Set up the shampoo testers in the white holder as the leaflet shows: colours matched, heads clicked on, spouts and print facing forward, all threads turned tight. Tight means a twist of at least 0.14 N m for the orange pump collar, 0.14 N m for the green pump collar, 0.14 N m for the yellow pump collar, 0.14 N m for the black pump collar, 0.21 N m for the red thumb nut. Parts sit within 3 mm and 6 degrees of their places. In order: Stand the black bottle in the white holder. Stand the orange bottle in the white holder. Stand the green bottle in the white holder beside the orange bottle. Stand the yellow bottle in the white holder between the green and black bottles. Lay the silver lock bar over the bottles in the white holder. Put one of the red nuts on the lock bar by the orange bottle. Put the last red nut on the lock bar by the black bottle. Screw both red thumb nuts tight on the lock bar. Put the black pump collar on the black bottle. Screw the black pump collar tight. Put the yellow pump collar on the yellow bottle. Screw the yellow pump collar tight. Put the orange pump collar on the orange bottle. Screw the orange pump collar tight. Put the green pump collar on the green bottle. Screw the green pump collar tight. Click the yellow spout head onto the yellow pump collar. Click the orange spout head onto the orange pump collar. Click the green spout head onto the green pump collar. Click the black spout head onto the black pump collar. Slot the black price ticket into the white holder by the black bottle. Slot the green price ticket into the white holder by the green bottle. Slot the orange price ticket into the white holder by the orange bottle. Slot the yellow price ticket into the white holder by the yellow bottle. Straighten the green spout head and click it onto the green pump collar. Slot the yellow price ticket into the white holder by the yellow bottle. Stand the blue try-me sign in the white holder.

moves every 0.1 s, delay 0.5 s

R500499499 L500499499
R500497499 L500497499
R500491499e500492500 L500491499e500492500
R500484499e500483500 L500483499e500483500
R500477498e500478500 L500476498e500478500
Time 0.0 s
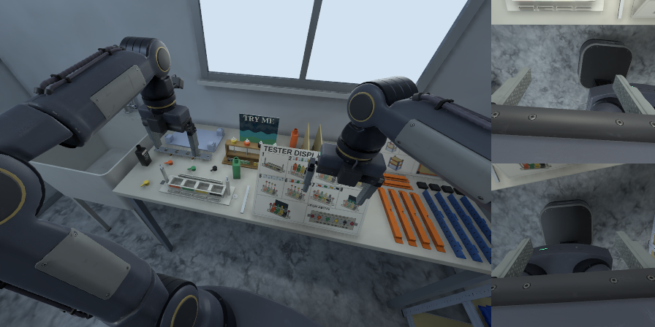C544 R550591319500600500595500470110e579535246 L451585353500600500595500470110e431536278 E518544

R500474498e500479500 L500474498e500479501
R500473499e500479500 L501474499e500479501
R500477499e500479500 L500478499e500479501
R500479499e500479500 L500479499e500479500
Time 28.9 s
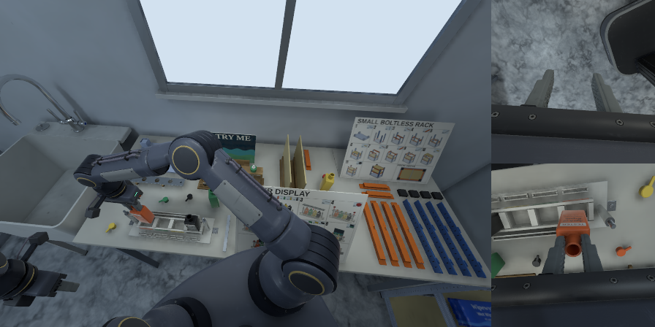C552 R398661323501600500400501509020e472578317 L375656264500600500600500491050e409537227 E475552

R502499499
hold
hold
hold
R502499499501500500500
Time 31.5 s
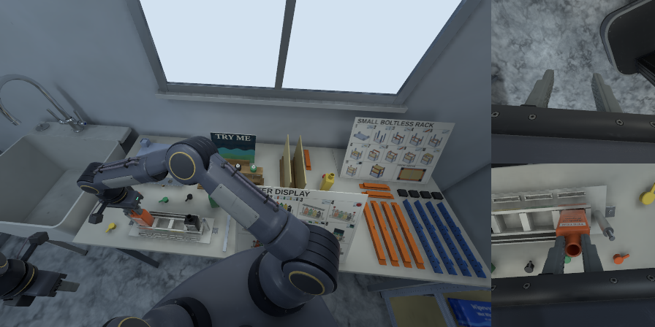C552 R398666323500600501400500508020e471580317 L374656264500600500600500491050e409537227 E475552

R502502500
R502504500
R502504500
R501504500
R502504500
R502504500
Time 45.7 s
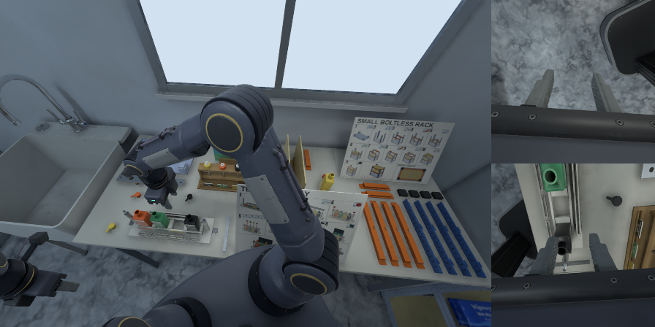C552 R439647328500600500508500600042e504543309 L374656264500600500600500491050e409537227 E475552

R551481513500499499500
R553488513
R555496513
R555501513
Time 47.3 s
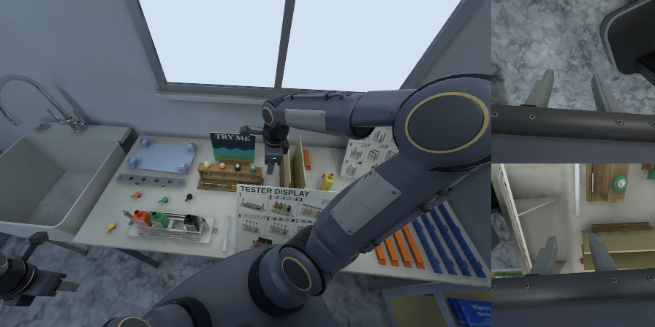C552 R525631351499600500505500600042e559533291 L374656264500600500600500491050e408537228 E475552

R552518513
R552519512
R553519512501499500500
R551519512e499512531
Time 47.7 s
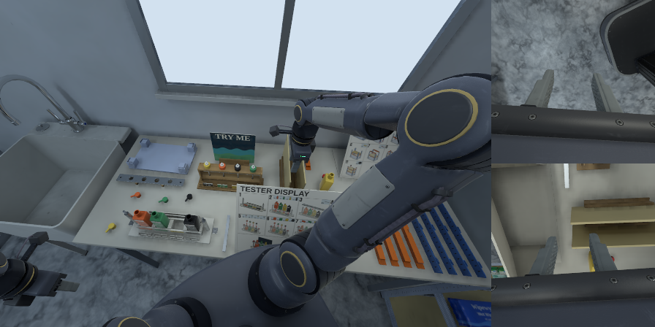C552 R547636356499600500504500600042e559534293 L374656264500600500600500491050e408537228 E475552

R551519512e502515533
R550518512500499499500e508518531
R541515510e511517524
R529510506e509513516
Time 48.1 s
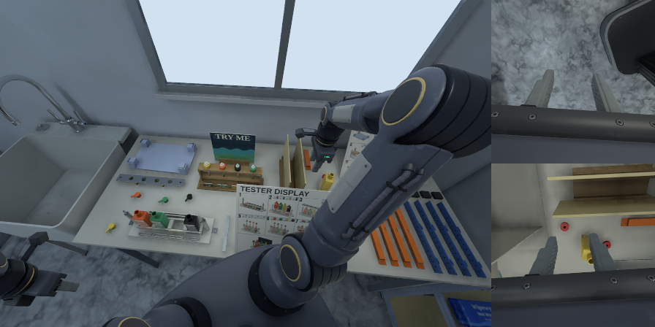C552 R569644362499600500504500600042e558537304 L374656264500600500600500491050e408537227 E475552

R515504503
R505501500
hold
hold
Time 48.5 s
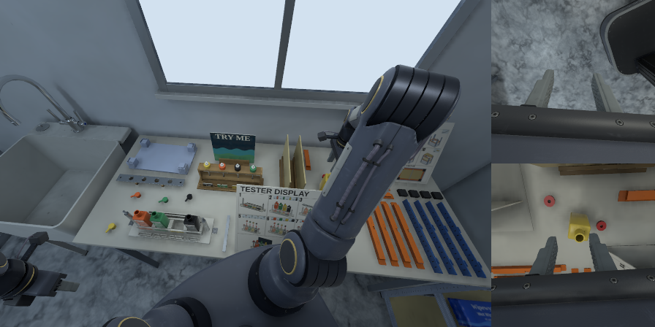C552 R591653368500600499503501600042e561544316 L374656264500600500600500491050e408537227 E475552

hold
hold
R499499499
hold
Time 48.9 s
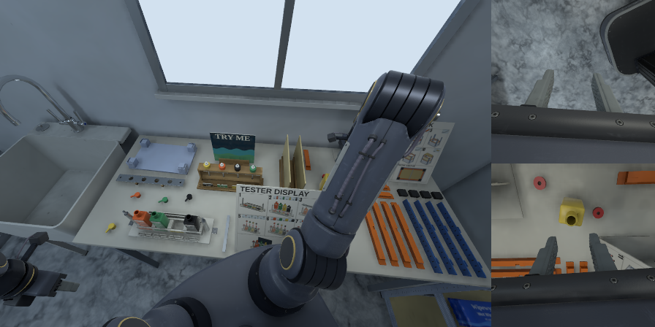C552 R595654369500600500503500600042e562546319 L374656264500600500600500491050e408537227 E475552

R499499499
hold
hold
hold
R496503498500494500500
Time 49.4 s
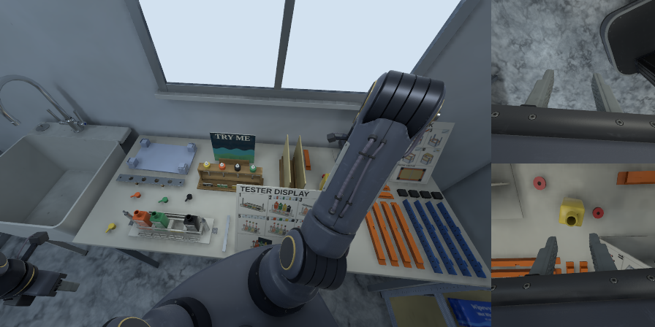C552 R595654369500600500503500600042e562546318 L374656264500600500600500491050e408537227 E475552

R492508498500489500500
R494517498500491500500
R498525499
R500530499
R500530498
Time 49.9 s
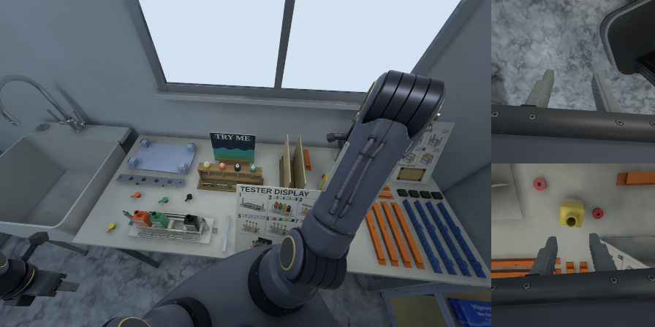C552 R594655369500600500500500600042e562546318 L374656264500600500600500491050e408537227 E475552

R500525498
R500518499501500500500
R500510500
R500503499
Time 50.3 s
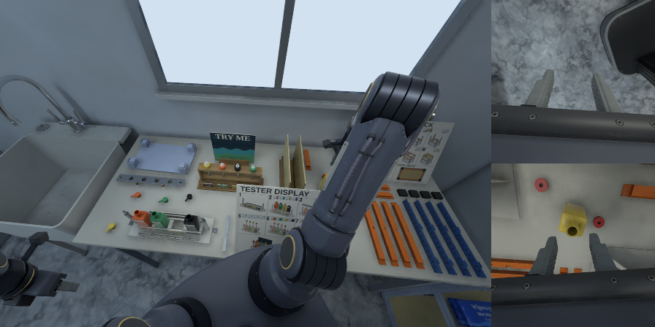C552 R592663369500600500492500600042e563550323 L374656264500600500600500491050e408537227 E475552

hold
R500499499500500500471
hold
hold
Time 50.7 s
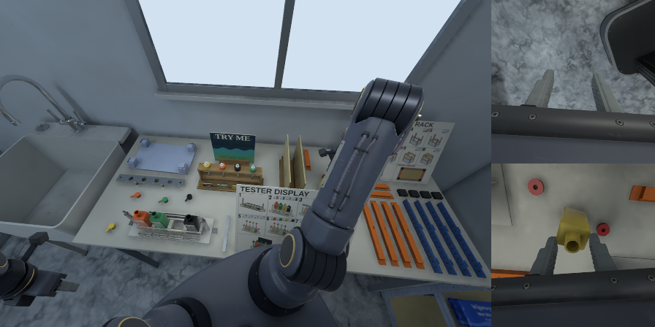C552 R592673369500600500492500600042e565554327 L374656264500600500600500491050e408537227 E475552

hold
hold
R500499499
hold
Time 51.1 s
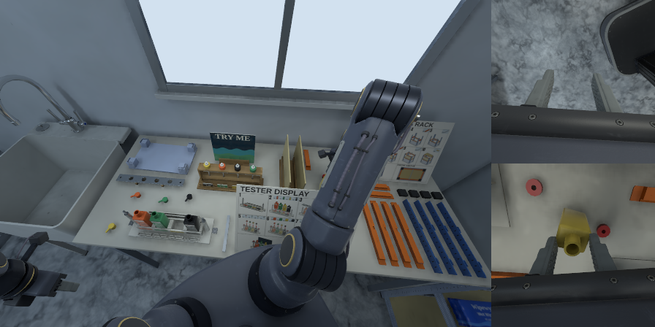C552 R592673369500600500492500600042e565554327 L374656264500600500600500491050e408537227 E475552

hold
R499489498500500500490
R498477496500501500500
R494462490500504500500
R489451484500507500500
R484446482500509500500
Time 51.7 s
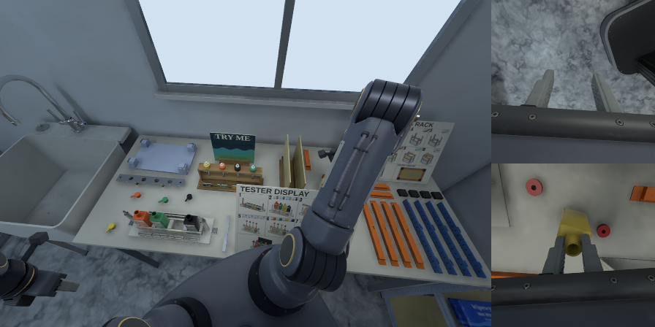C552 R592673369500600500492500600020e565554327 L374656264500600500600500491050e408537227 E475552

R481446482500509500500
R478448483500510500500
R475450484500510500500
R472452485500510501500
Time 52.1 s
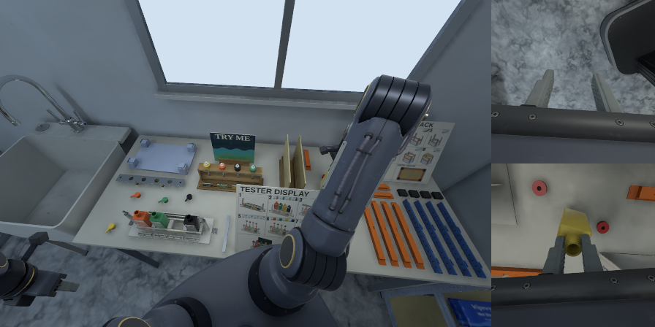C552 R591662366500600500495500600020e561545317 L374656264500600500600500491050e408537227 E475552

R469453486500510501500
R467454487499510500500
R465454487499510500500
R463457488500510500500
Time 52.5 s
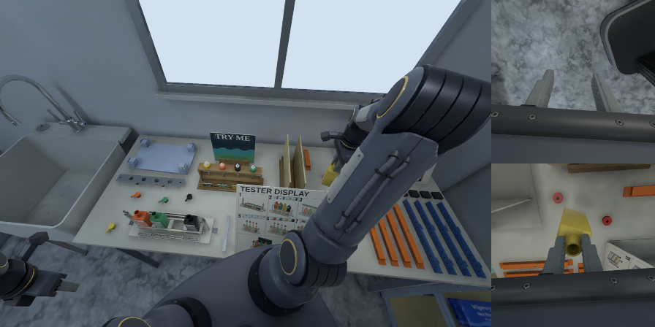C552 R582640359501600501509499600020e560535296 L374656264500600500600500491050e408537228 E475552

R459461487500510501500
R453467486500510501500
R449475486500510500500
R447484487500510500500
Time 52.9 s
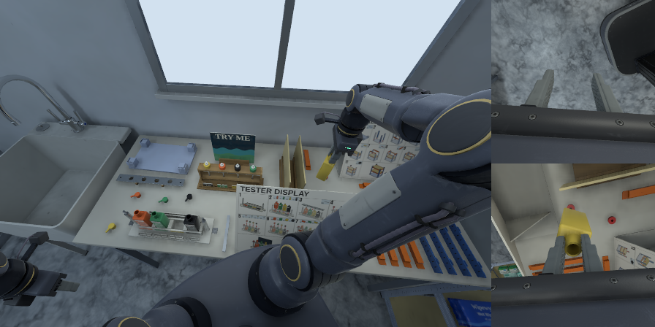C552 R569620354501600500524500597020e564533279 L374656264500600500600500491050e408537228 E475552

R444490487500510501500
R443494487499510501500
R442495487499510501500
R442496486500509501500
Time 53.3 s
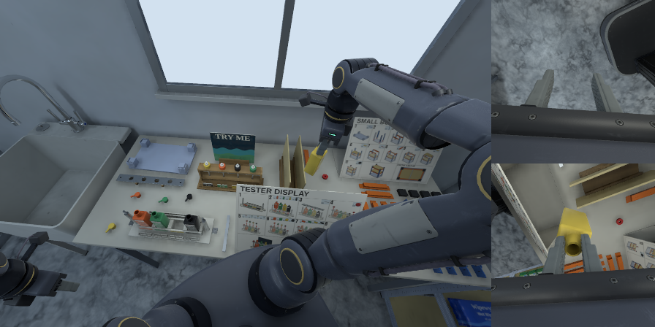C552 R551605348500600501537499593020e568535272 L374656264500600500600500491050e408537228 E475552

R443496486500509501500
R444496486500509500500
R443496487500509500500
R443496487500509501500
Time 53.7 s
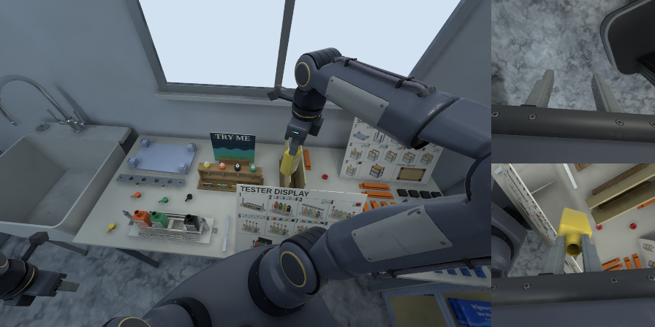C552 R528601343500600500551500586020e567535277 L374656264500600500600500491050e408537228 E475552

R444496487500510501500
R444496486500510501500
R443496486500509501500
R444496487500509501500
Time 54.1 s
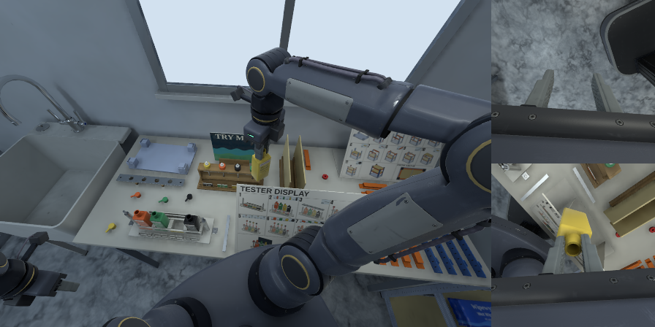C552 R504600337501600501562499579020e561533287 L374656264500600500600500491050e408537228 E475552

R444495487500510501500e456502518
R445495486500510501500
R445496486500509501500
R445499487500509500500
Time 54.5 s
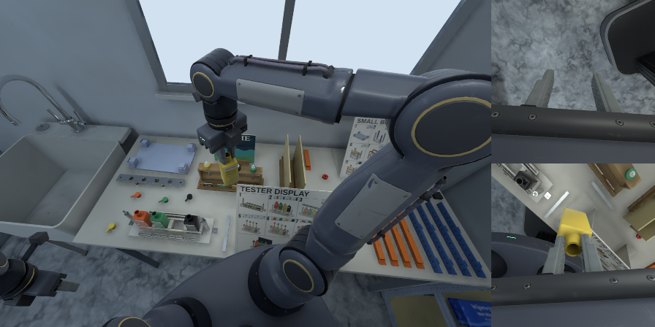C552 R481599332501600500572499569020e549533299 L374656264500600500600500491050e408537228 E475552

R445503488500510500500
R452517489501510501500
R462531491501510501500
R477545494500509501500
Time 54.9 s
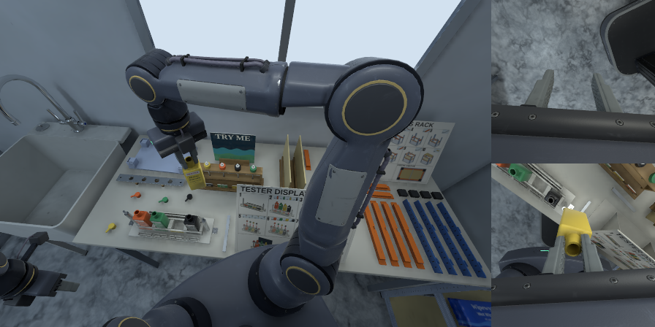C552 R454597325500600500582500557020e530535306 L374656264500600500600500491050e408537227 E475552

R491552498500507501500
R500557499500506501500
R502557500500505500500
R502558500500505500500
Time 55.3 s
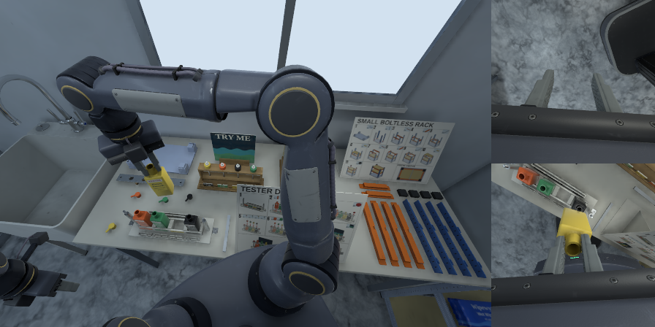C552 R435602321501600501589499546020e510540308 L374656264500600500600500491050e409537227 E475552

R502557500500505500500
R503556500500506501500
R503555500500506501500e480518511
R502544500500504500500
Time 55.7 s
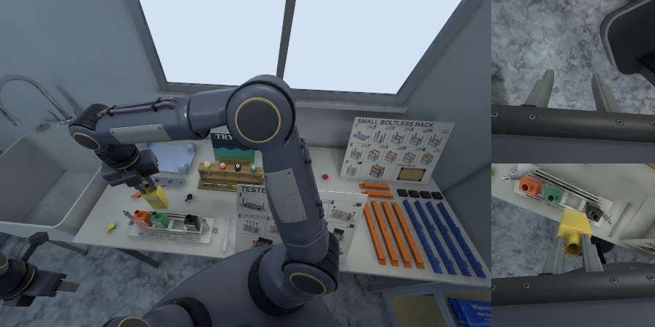C552 R430624320500600501593500537020e504544310 L374656264500600500600500491050e409537227 E475552

R501531499500503500500
R501516499
R502504499
hold
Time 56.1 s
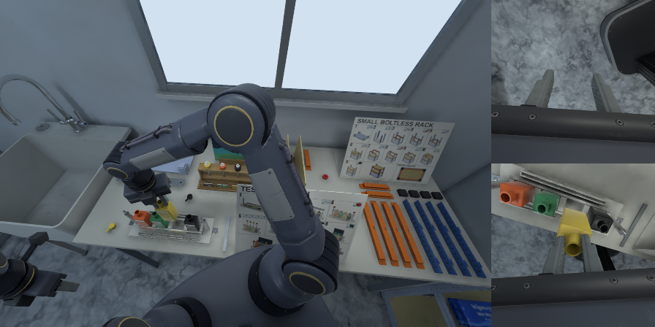C552 R430649320500600501596500529020e496550314 L374656264500600500600500491050e409537227 E475552

hold
R501499500
hold
R502499500
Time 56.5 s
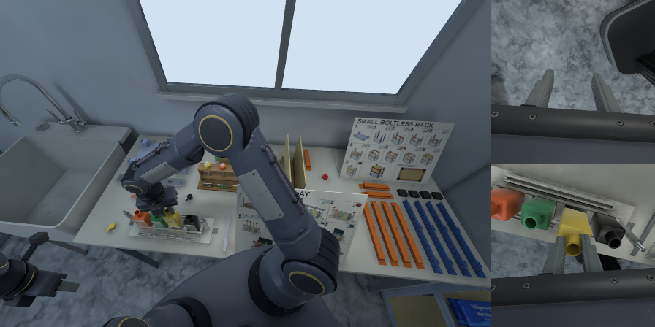C552 R430661320500600501597500525020e492553315 L374656264500600500600500491050e409537227 E475552

R502499501
hold
hold
hold
R501500499
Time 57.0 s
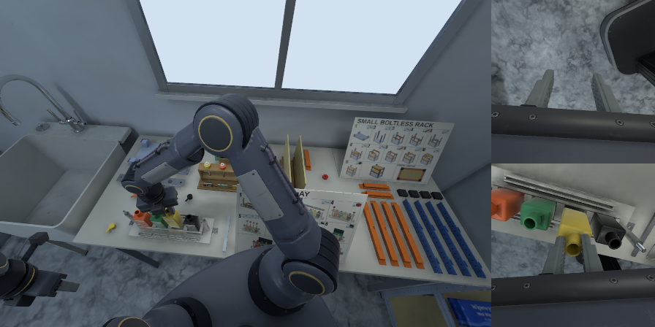C552 R430661320500600501597500525020e492553315 L374656264500600500600500491050e409537227 E475552

R501501499500499500500
R502502499
R502503499499498500500
R501505500
R501505500
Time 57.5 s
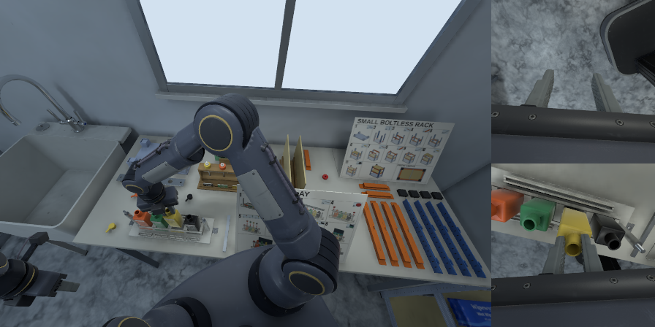C552 R430661320500600501597500525020e492554315 L374656264500600500600500491050e409537227 E475552

R501505500
R501504499
R501504499
R501504499
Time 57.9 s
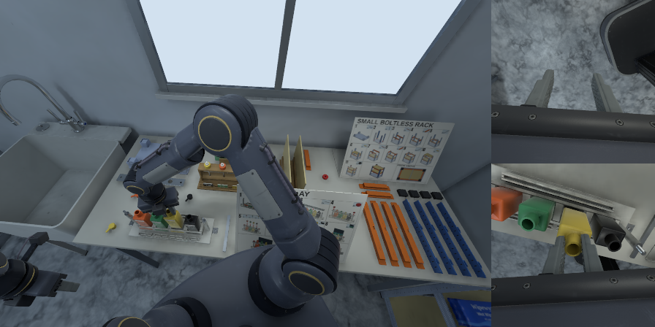C552 R431663320500600500596500528020e491555316 L374656264500600500600500491050e408537227 E475552

R502504500
R502504500
R501505499
R501505499
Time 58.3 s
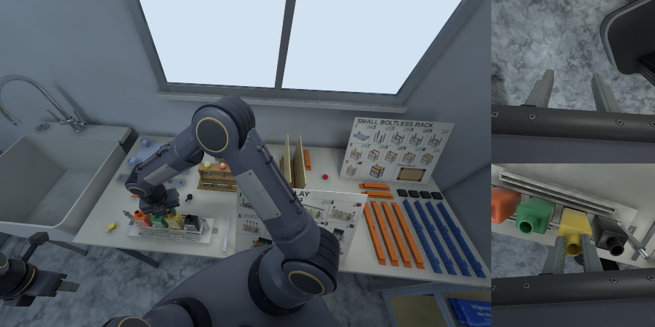C552 R430665320500600500596500528020e490556316 L374656264500600500600500491050e409537227 E475552

R501504499
R502504500
R502504500
R501505500
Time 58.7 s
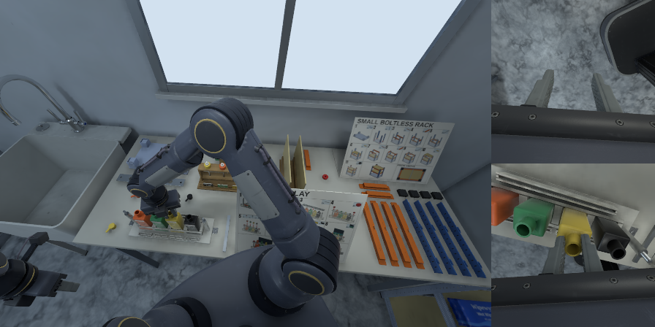C552 R430668320500600500596500527020e489557317 L374656264500600500600500491050e409537227 E475552

R501504499
R501503499
hold
hold
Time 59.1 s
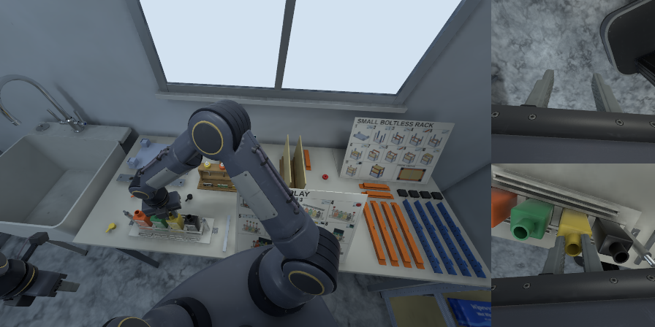C552 R431670320500600500596500528020e488558317 L374656264500600500600500491050e409537227 E475552

R501501500500500500515
hold
hold
hold
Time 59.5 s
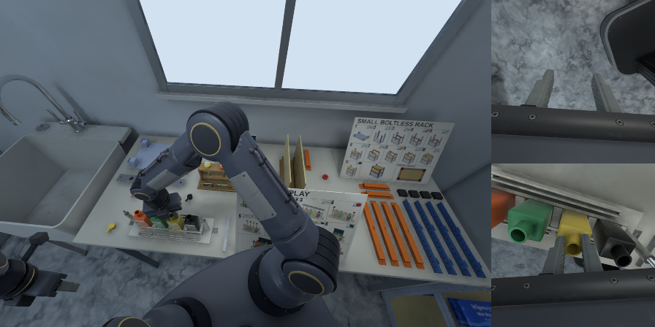C552 R430671320500600500596500528020e487559317 L374656264500600500600500491050e408537228 E475552

hold
hold
hold
hold
hold
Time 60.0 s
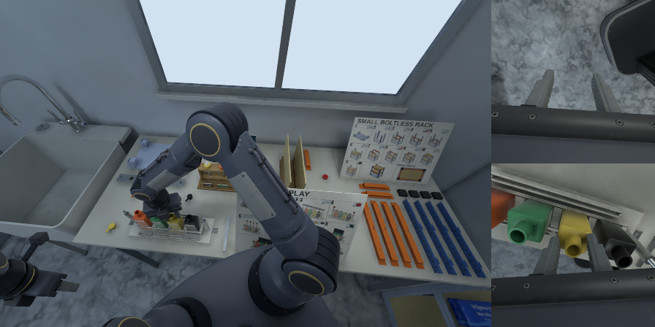C552 R430672320500600500596500528035e487559317 L374656264500600500600500491050e408537228 E475552

hold
R502499499
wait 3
R502492500 L502499511500496500510
R504484501 L503499524500491500500
R513478508500497501500 L504499539500486500500
R525476516500495501500 L505499550500483500500
R536477524500493500500 L506499556500481500500
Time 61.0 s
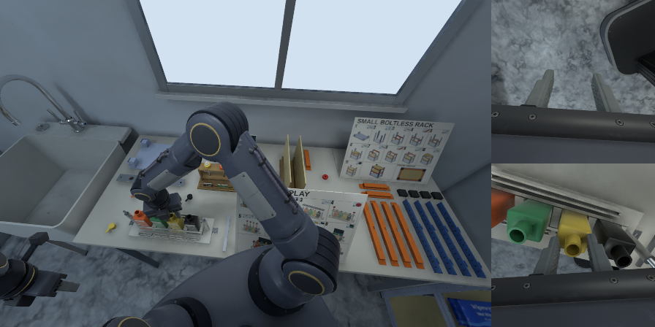C552 R431671320500600500596500528035e487559317 L374656264500600500600500492050e409537228 E475552

R543481527500491500500 L506499556500480500500
R547484529500490500500 L506501556500480500500
R548485528500490500500 L506503556501480501500
R549487526500490499500e543491508 L505506555501479501500
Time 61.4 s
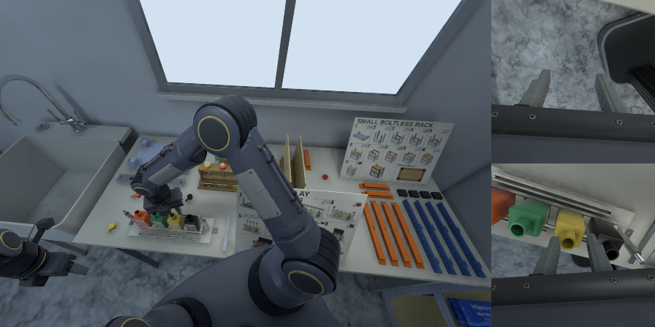C552 R437663325499600500595501532035e495553318 L376656282501600500599500513060e404539235 E475552

R551488525500491499500e544492505 L505509555501478500500
R551491522500491500500 L505513552500478500500
R554492520500491500500 L505516553500478500500
R555493517500491499500 L505518553501478500500
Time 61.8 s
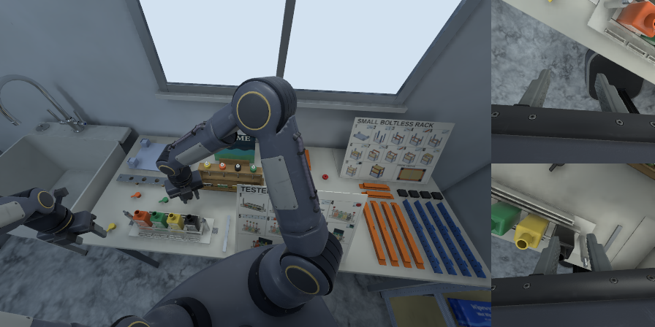C552 R454657335499600500590501544035e512547322 L377657302500600499593500537060e401544251 E475552

R554494516500491499500 L504518551501478501500
R555495515501491499500 L504519552501477501500
R554496514500491500500 L505519551501478500500
R555496512500491500500 L504519552501477500500
